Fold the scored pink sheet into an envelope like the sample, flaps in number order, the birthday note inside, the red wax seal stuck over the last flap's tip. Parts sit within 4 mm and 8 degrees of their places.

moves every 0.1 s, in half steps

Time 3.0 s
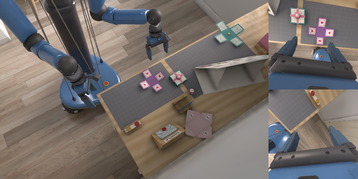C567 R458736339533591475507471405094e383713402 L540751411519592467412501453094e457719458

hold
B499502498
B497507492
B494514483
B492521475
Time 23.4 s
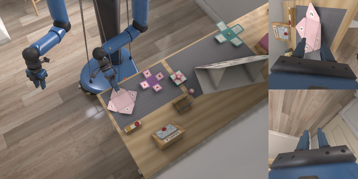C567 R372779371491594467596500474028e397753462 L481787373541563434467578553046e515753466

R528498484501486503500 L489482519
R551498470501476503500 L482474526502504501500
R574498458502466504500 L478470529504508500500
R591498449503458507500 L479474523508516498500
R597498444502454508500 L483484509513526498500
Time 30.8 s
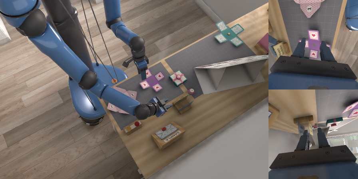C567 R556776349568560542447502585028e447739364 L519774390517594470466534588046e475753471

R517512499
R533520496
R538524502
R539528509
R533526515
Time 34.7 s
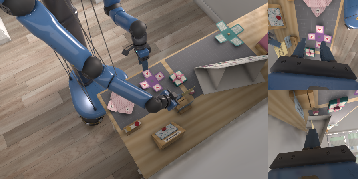C567 R568757351568560542447501585000e459701362 L519746390517594470466534588046e475725471

R486500501505502503500 L498502499500504500475
R466506503513506513500 L498510496499512502500
R442516503523510523500 L497518493500520504500
R425518502533516531500 L494526490500528504500
R412520503534520537500 L492532486498534503500
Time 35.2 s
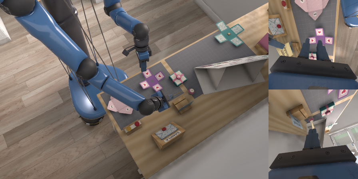C567 R556760352562563547455479587000e451707363 L518750388510594468479534592025e475725471

R406518505533520538500 L492534486497538505500
R406516505535520539500 L494534487497538505500
R406514505534520541500 L494534487497538505500
R407514503533520543500 L494536487495538504500
R407516503533518543500 L494536487493538503500
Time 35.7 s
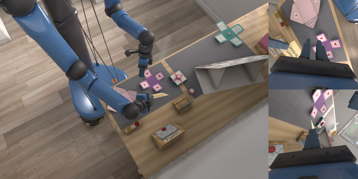C567 R528765353546568558492439578000e438715365 L516761384491593464514537592021e476725469

R407516503534516541500 L492536486492538505500
R409514504534516541500 L492534486492538505500
R409516504535516542500 L495536485491538504500
R409520504535514542500 L495538485489536503500
R409528504533512543500 L492538486486534503500
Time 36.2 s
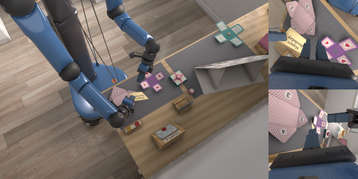C567 R503770354530561573530421553000e429718366 L514772380474589462543546578021e479725465

R412538503532510545500 L492540486486534503500
R421542504528508540500 L494534487489530503500
R438536503521506531500 L497526489492522502500
R460524501512502519500 L497516493495514501500
R484510500505500508500 L498506499
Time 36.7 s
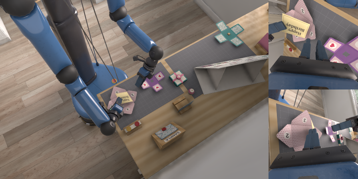C567 R486779355519552583555424535000e427718362 L513779377464585461557553563021e483724461

hold
hold
hold
hold
hold
R502500501
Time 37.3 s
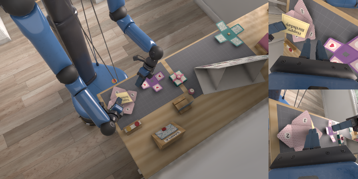C567 R486779355519552583555424535000e427718362 L513779377464585461557553563021e483724461

hold
hold
hold
R497504501501500498500 L481510484496510502500
R496510500502500497500 L462520466493518508500
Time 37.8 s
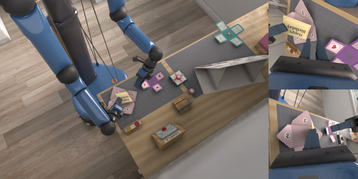C567 R486780355519552584554424535000e427718362 L510781375461583461559555559021e483724460

R495512497504500493500 L450528451490524513500
R496512495504500493500 L442532445487528513500
R495512497506500494500 L446530449488526512500
R497510498505500496500 L458522461491520511500
R498506499 L477510479494510506500
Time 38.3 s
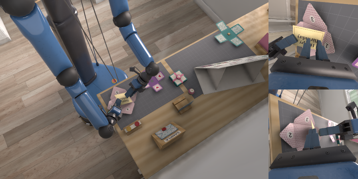C567 R485783354522547586550419531000e429716359 L497788363444575465563566540021e489721449

L492502493
R499500502498500499500 L499500502
hold
hold
hold
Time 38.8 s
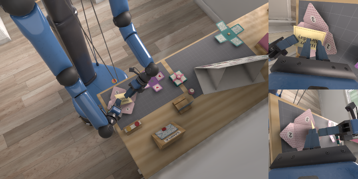C567 R485783354522547585550419532000e429716359 L497788363444575464563567540021e489721448

hold
hold
hold
L502500501
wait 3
R500500500500500500540
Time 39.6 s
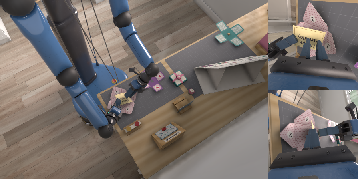C567 R485783354522547585550419532000e429716359 L497788363444575464563567540021e489721448

R500500500500500500540
R500500500500500500540
R500498500500500500540
R500498500500500500540
R499500502500500500540
R499500502500500500540
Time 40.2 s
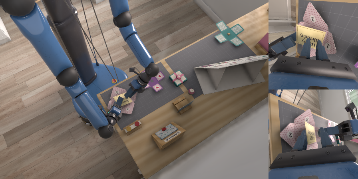C567 R485783354522547586550419532048e429716358 L497788362444575464563567540021e489721448

R500500500500500500530
hold
hold
L497504498
L491514495
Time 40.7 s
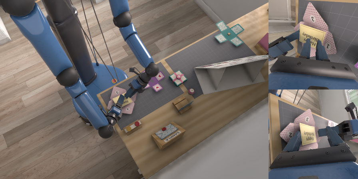C567 R485783354522547586550419532078e429716358 L497789362444575464563567540021e489721448

L490520494499502502500
L495518497
R497500498 L498512499500500500500
R490500494
R485500491 L500504500
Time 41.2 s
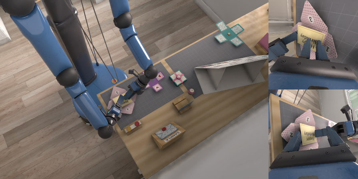C567 R484783354522547586550419532078e428716358 L495792361443574464563567539021e490721446

R483500490
R488500493
R495500497
hold
hold
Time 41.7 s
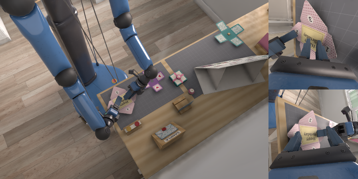C567 R482783352522547586550419532078e427716358 L495793361443574464563567539021e490721446

R500498500490508501460 L504486505501496498500
R500496500479518499460 L513470510502494497500
R499498502475522499460 L534466525504488493500
R500502504473524498500 L555474540508484491500
R501508505473524498460 L564486545508482491500
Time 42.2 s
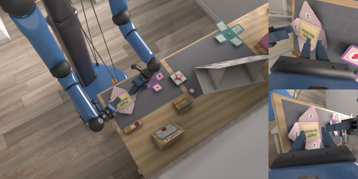C567 R482783352536563569556426538042e417722372 L505786368451579462562562549021e488722452

R502514504473524498472 L560498540508484491500
R502518501473524498500 L537514524506488494500
R502522501473524498500 L514524504502494497500
R501528503473524498500 L497524493
R499530502475524499500 L490518489
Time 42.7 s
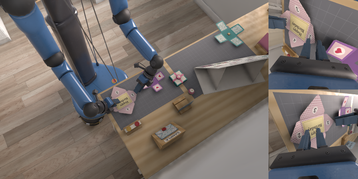C567 R482789353549576542564436542021e405725388 L511791371457582461560558555021e487723455

R499526502482516499500 L489514491
R499522502491508499500 L491510492
R500516500496504500500 L492498493
L493486496
L491480495
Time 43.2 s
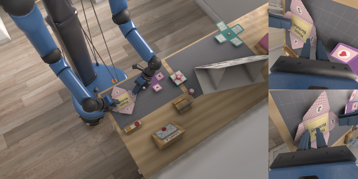C567 R482793353552579533566438543021e401725392 L508790370458582461561558555021e487723454

L488478493
L484478488
L479478485
L474482482499500502500
L468490479498500503500
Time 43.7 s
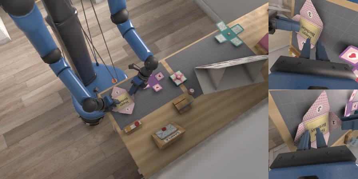C567 R482793353552579533566438543021e401725392 L502785366457581461560558555021e485723455

L468498479497500505500
L468504479495500504500
L469510482
L474518485499500502500
L488524493499500502500
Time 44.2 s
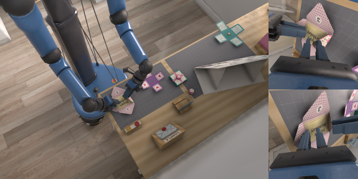C567 R482793353552579533566438542021e401725392 L494788361455579459559561553021e484723454

L499528497
L504526500
L503520502
L502510501
hold
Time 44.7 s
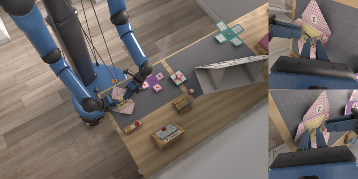C567 R482793353552579533566438542021e401725392 L495793361455579459558561553021e485723452

hold
R492482493501504503500
R479464485500510504500
R453464470498516503500
R433476460497522505500
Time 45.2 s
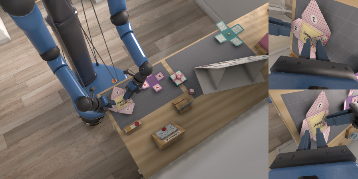C567 R475787348553580527572441537021e399725396 L495793361455579459558561553021e485723452

R442496465497520505500
R465518477498512503500
R492526490
R511524502499502502500
R516520505
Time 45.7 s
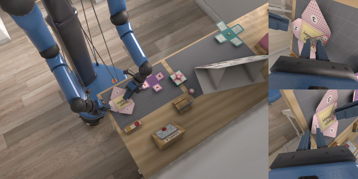C567 R470791345553582522576443531021e398724399 L495793361455579459558561553021e485723453

R513514505
R509498505
R508484507
R510478506
R514476508
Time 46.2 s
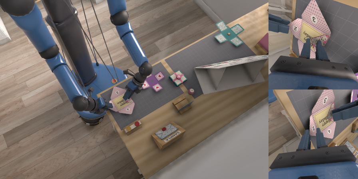C567 R473789346553582521576443531021e398724399 L495793361455579459559561553021e485723453

R519478511501500498500
R524480514502500497500
R531484514504500493500
R536490514504502493500
R537498513502502492500
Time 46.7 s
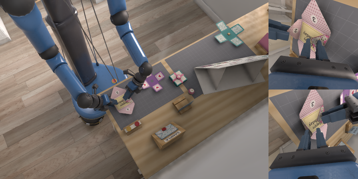C567 R480785350556579523574439529021e397724398 L495793361455579459559561553021e485723453

R536506510502502492500
R534514506502500492500
R531518500503500495500
R518522490502500497500
R506524482
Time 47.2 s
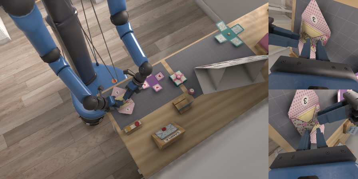C567 R488790350561576524571435528021e400725394 L495793361455579459559561553021e485723453

R500522484
R498518492
R498508496
R498504499500502500500
hold
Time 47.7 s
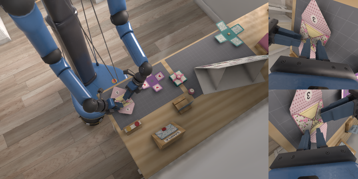C567 R488792348561575524570434527021e402725392 L495793361455579459559561553021e485723452

hold
L496484507503486499480
L487468518505472499500
L470466538507462497500
L457474556509454496500
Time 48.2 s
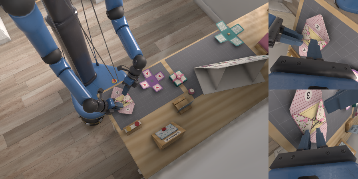C567 R488793348561575524570434527021e402725392 L491787368466582453546557568000e479725463

L451480566510448494500
L451484566510448494500
L453494563509450496500
L459506553508454498500
L473518526505468499500
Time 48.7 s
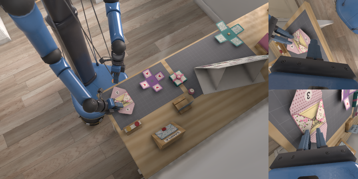C567 R488792348561575524570434527021e402725392 L478786384492587452513549586000e472723490

L488526497503484499500
L495526485500494500500
L498522485500498500500
L500520488
L500514488
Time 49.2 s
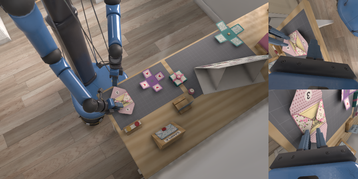C567 R488792348561575524570434527021e402725392 L477792381495587452509549587000e473724487

L502500489
L503488490
L506480490
L509478485
L515478479500502500500
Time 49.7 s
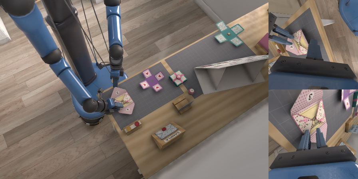C567 R488792348561575524570434527021e402725392 L479788377495587452509549587000e473724485

L517482475500508500500
L523488474497516501500
L526492471496522502500
L531500472496526502500
L536508475495530501500
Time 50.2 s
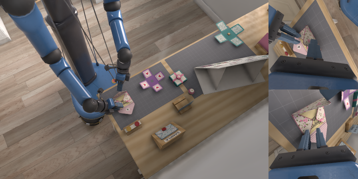C567 R488792348561575524570434527021e402725392 L486786370484586451525551582000e473725476

L538516479495532501500
L538522483495532501500
L532526489495528501500
L523528497495524501500
L512524503497516501500
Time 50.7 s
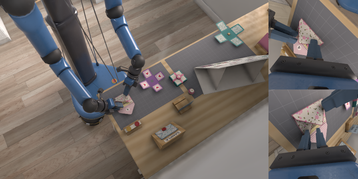C567 R488793348561576524570434527021e402725392 L494793367470583452543556570000e477725465

R500502500 L505520503
R500494500 L501512503501502498500
R500488500
hold
R500496500
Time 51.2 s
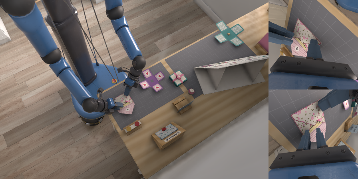C567 R488791348561576524571435527021e401725392 L495794367470583453545556570000e478725464

hold
hold
R503486499496484502515
R508474495492468505500 L500502500
R516472489490458506500
R520480486489450507500
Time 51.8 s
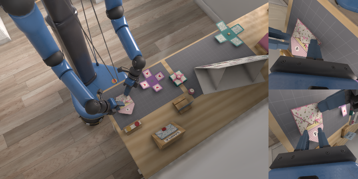C567 R489787347553579531565438544036e406725387 L495794368470583453545556570000e478725464

R524488484488446509500
R525492482487446511500
R525492482487444511500
R525494482488444509500
R526494480486446508500
